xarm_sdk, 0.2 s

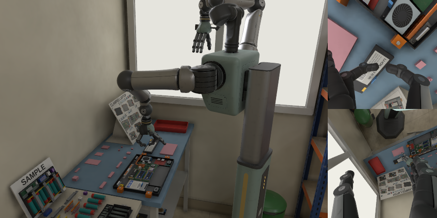R 293 -181 603, 0 0 -100, 0 100 0, 126, tips 0 -75 145, 23 74 147, 0 74 147, -23 74 147. L 487 108 42, -2 0 -100, 61 79 -1, 13, tips 0 16 129, 23 -103 129, 0 -15 130, -23 -103 129. Base. Camera -431 1219 790, 55 -77 -34, -81 -58 0
right.set_servo_cartesian([292.6, -180.7, 602.6, 179.9, 0.0, -179.9])
right.set_gripper_position(850)
right.move_thumb(0.0, -75.3, 145.1)
right.move_index(23.0, 73.7, 146.7)
right.move_middle(0.0, 73.6, 146.7)
right.move_ring(-23.0, 73.6, 146.7)
left.set_servo_cartesian([486.6, 108.0, 42.0, -179.3, -0.5, 142.6])
left.set_gripper_position(89)
left.move_thumb(0.0, 16.2, 128.6)
left.move_index(23.0, -102.5, 129.0)
left.move_middle(0.0, -14.8, 130.2)
left.move_ring(-23.0, -102.5, 129.1)
base.move(0.0, 0.0, 0.0)

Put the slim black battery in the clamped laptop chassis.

right.set_servo_cartesian([292.4, -181.1, 602.6, 179.8, 0.0, -179.9])
left.set_servo_cartesian([511.3, 73.3, 43.0, -178.2, -0.2, 124.1])
left.set_gripper_position(88)
left.move_thumb(0.0, 16.3, 128.5)
left.move_index(23.0, -102.9, 128.7)
left.move_middle(0.0, -14.9, 130.1)
left.move_ring(-23.0, -102.9, 128.7)
base.move(0.1, 0.0, 0.0)
